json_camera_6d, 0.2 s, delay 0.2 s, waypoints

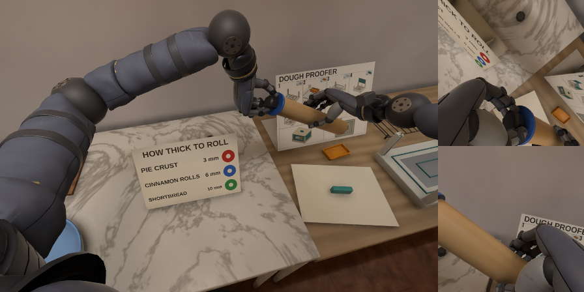R 264 -88 621, -51 42 75, -11 -90 42, 41, tips 15 17 124, 21 74 125, 4 74 125, -12 74 121, -27 72 110. L 128 -113 540, 85 16 51, 49 -57 -65, 22, tips 21 -28 124, 23 -66 125, 6 -66 125, -10 -43 56, -22 -42 51. Base. Camera 660, 0 -64 -77
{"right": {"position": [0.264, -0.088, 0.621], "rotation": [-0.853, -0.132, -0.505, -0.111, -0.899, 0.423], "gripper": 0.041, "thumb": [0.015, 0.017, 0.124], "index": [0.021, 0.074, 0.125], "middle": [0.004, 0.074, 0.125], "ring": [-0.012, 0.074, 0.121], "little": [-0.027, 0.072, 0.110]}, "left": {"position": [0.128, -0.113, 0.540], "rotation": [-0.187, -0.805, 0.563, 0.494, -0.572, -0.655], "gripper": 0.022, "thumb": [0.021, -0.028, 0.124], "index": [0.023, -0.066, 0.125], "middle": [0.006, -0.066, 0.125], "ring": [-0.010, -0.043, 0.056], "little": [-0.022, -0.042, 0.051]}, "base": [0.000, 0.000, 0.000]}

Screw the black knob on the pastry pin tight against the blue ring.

{"right": {"position": [0.265, -0.089, 0.619], "rotation": [-0.853, -0.134, -0.504, -0.111, -0.898, 0.427], "gripper": 0.027, "thumb": [0.018, 0.061, 0.108], "index": [0.020, 0.052, 0.119], "middle": [0.005, 0.060, 0.120], "ring": [-0.011, 0.068, 0.120], "little": [-0.027, 0.069, 0.110]}, "left": {"position": [0.128, -0.112, 0.540], "rotation": [-0.062, -0.921, 0.385, 0.524, -0.358, -0.773], "gripper": 0.008, "thumb": [0.009, -0.044, 0.119], "index": [0.023, -0.058, 0.123], "middle": [0.007, -0.058, 0.122], "ring": [-0.010, -0.043, 0.056], "little": [-0.021, -0.041, 0.052]}, "base": [0.000, 0.000, -0.001]}
